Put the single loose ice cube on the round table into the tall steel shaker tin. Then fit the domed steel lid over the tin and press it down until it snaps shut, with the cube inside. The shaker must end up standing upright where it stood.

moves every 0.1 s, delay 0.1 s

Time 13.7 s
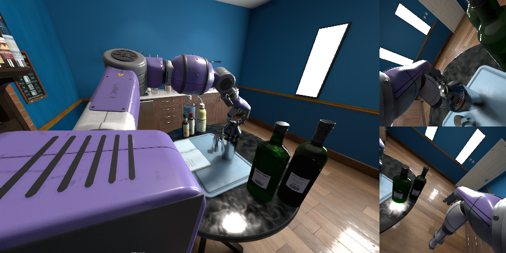C526 R560520267500600500592500540096t515488623i521606624m504606625r487607622e582495201 L557555381496594534401502486032t515481625i524434625m506435625r490458556e465502339

L501509505
L500504510499500500500
L499501510495500499500
L499502508491500499500
L499504508487500499500
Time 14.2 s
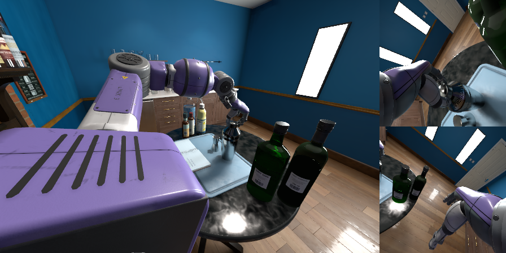C526 R560520267500600500592500540096t515488623i521606624m504606625r487607622e582495201 L558558384497595531401501485032t515481625i524434625m506435625r490458556e466504341

L500504508486500499500
L500503505491500499500
hold
hold
hold
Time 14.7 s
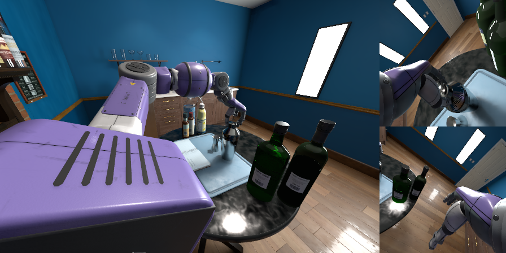C526 R560520267500600500592500540096t515488623i521606624m504606625r487607622e582495201 L557560386498599514401500485032t515481625i524434625m506435625r490458556e470508343

L500503500t501478495i499511497m499511496r500499500
L500506500t501471492i498514496m499514494
L499509500t502470491
L499511501
L499513501t502470491
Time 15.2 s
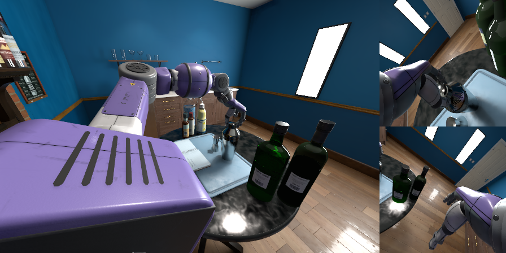C526 R560520267500600500592500540096t515488623i521606624m504606625r487607622e583495202 L558560386499599514401501485031t514481625i524435625m505436625r490457556e470509343

L499514501i498514496
L499514501t503469491i498514495
L499513502
L499508502
L498502501
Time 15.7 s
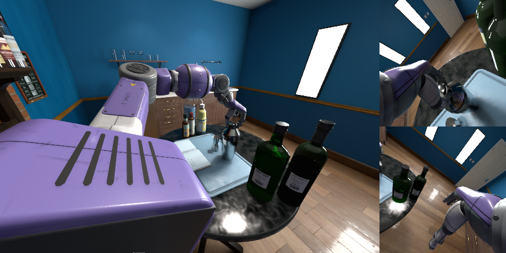C526 R561520267500600500592500540096t515488623i521606624m504606625r487607622e583495202 L558561387499599515401501485031t514482624i523436625m505436624r490457556e470509344

L499498501
L499495501
L499494500
L500494500
hold
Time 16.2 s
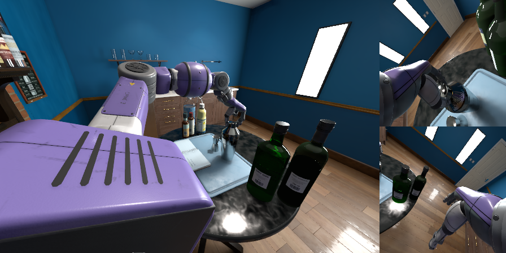C526 R560520267500600500592500540096t515488623i521606624m504606625r487607622e582495201 L557559386498599514401500485031t514481624i524435625m505436625r490457556e469508343

hold
hold
hold
hold
hold
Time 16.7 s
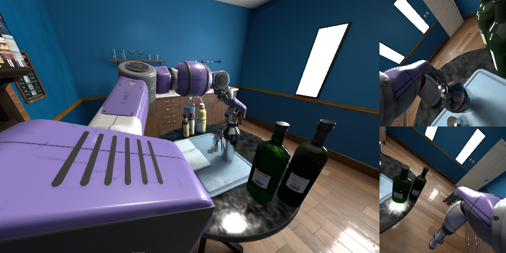C526 R560520267500600500592500540096t515488623i521606624m504606625r487607622e582495201 L557559386498599514401500485031t514481624i524435625m505436625r490457556e470508343

L501502499
L501504499
L501504500
L501503500
hold
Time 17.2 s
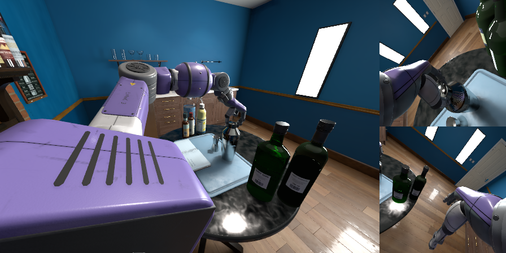C526 R560520267500600500592500540096t515488623i521606624m504606625r487607622e582495201 L558560386498599514401500485031t514481624i524435625m505436625r490457556e470508343

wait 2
Lt501484497i499507498m500507497
L499499500t500499500i500501500m500501500
Lt500501500i500499500m500499500
L500498500t500501500i500498500m500498500
L501496500t500501500i500498500m500498500
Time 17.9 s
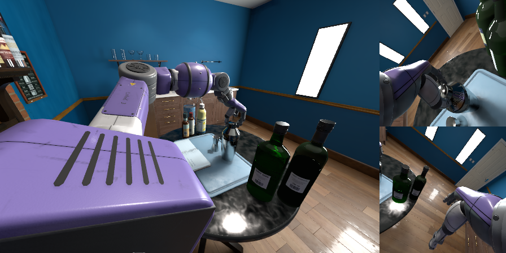C526 R560520267500600500592500540096t515488623i521606624m504606625r487607622e582495201 L558560386498599514401500485035t514484624i524434625m505435625r490457556e470508343

L501493500t500502500i500497500m500497500
L500487500t500507500i500489500m500489500r500501504
L498480500t501510500i500485500m500484500r500501505
L491472498t501513500i500482500m501481500r500501505
L483467497t501508500m501487500r500501505
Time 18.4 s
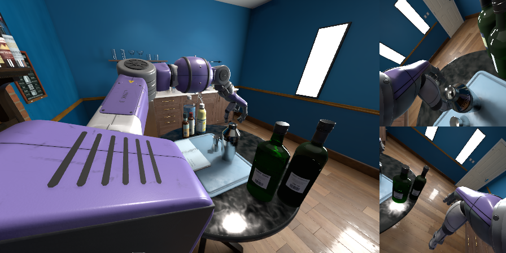C526 R560520267500600500592500540096t515488623i521606624m504606625r487607622e582495201 L557553386498599514401500485056t515492624i524421625m505421625r490458560e470507342

L472471495t500502500i500493500r500501505e477499495
L466479495r500501504
L469485495m500499500
L477491496
L488495498
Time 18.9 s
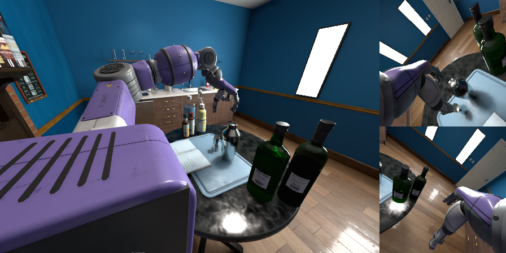C526 R561520267500600500592500540096t515488623i521606624m504606625r487607622e583495201 L542540384499599514401501485070t515496624i524411626m506411625r490459565e458509341

hold
hold
hold
hold
hold
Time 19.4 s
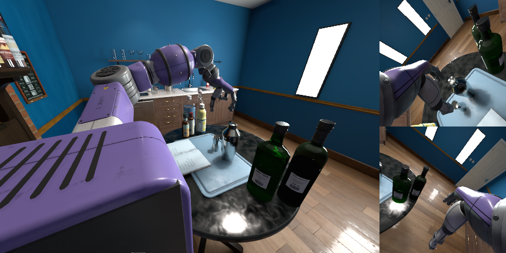C526 R560520267500600500592500540096t515488623i521606624m504606625r487607622e582495201 L541539384498599514401500485070t515496624i524411626m506411625r490459565e456510340

L500500500
hold
hold
hold
hold
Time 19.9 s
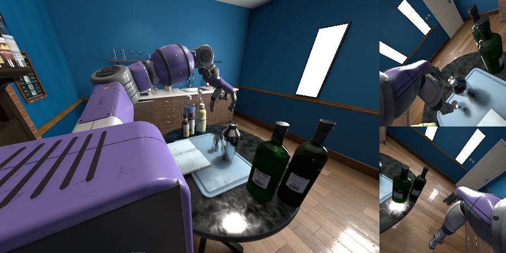C526 R560520267500600500592500540096t515488623i521606624m504606625r487607622e582495201 L540539384498599514401500485070t515496624i524411626m506411625r490459565e456510340

done
